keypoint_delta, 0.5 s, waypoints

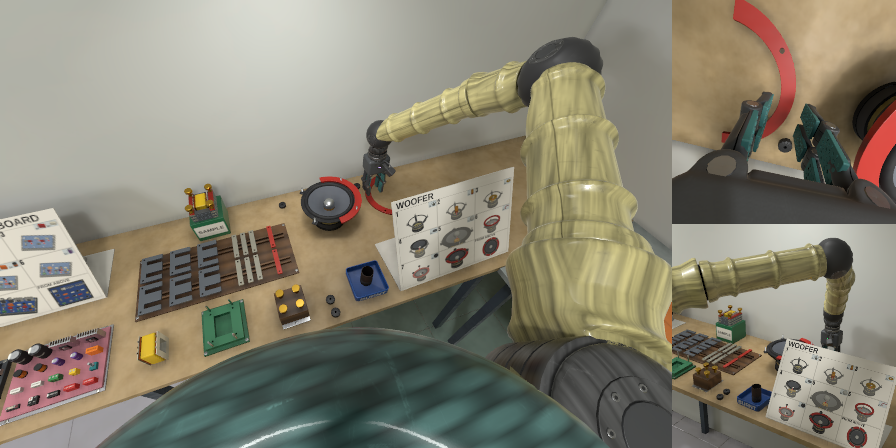R 140 772 783, 0 100 0, -94 0 -35, 39. Base. Head -19 52. Camera 847, 0 79 62, 100 0 0

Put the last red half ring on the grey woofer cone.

R499557499 B500500500
